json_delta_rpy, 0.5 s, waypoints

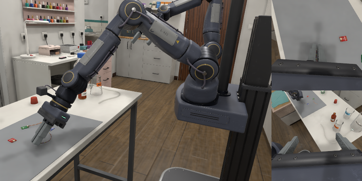R 402 -6 302, 32 67 -67, 88 -46 -4, 110. L 513 623 25, 26 59 -77, 92 -40 0, 4. Camera 10 1087 412, 33 -89 -31, -93 -36 5

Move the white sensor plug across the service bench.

{"right": {"position": {"x": -0.1, "y": -0.1, "z": 0.0}, "rotation": {"roll": 0.0, "pitch": -0.1, "yaw": 0.0}}, "left": {"position": {"x": -5.9, "y": -22.8, "z": 86.1}, "rotation": {"roll": -0.1, "pitch": 0.0, "yaw": 0.2}, "grip": 0.00}}
